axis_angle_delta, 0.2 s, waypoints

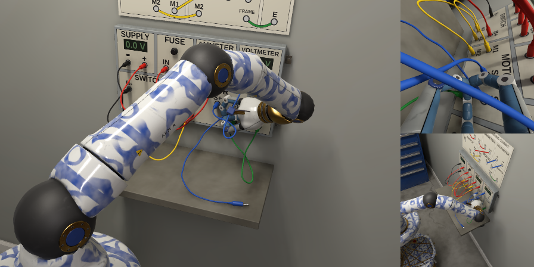R 672 -100 988, 41 79 -45, 81 -9 58, 0, tips 0 -1 133, 10 6 132, -10 6 132. Base. Camera -290 -312 1456, 85 25 -47, 30 -95 5

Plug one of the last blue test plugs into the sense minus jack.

position: 0.0 -0.3 0.2; rotation: -0.07 -0.44 -0.90 1.7; thumb: 0.0 0.4 -0.3; index: -0.3 -0.2 -0.3; middle: 0.4 -0.3 -0.2
base: 0.0 0.0 0.0
